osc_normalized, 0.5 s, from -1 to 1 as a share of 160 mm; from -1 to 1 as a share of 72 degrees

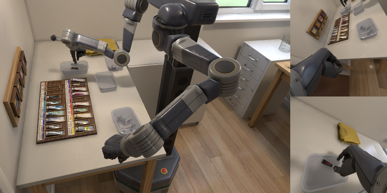R 413 -333 72, 4 -3 -100, -48 -88 0, 10, tips 15 29 125, 15 65 125, 6 43 74, -10 40 66, -22 39 60. L 335 500 153, 0 0 -100, -50 87 0, 0, tips 14 -39 123, 19 -49 125, 7 -44 68, -10 -41 61, -21 -40 55. Base. Camera 451 947 804, -30 -72 -63, -95 31 9

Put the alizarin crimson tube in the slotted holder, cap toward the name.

[-0.009, -0.013, -0.275, -0.054, -0.103, 0.000, 0.79, 0.000, 0.000, 0.000, 0.000, 0.000, 0.000, 0.000, 0.000, 0.000, 0.000, 0.000, 0.000, 0.000, 0.000, 0.000, -0.002, 0.000, 0.001, 0.000, 0.000, 0.000, 0.99, 0.000, 0.000, 0.000, 0.000, 0.000, 0.000, 0.000, 0.000, 0.000, 0.000, 0.000, 0.000, 0.000, 0.000, 0.000, 0.000, 0.000, 0.000]
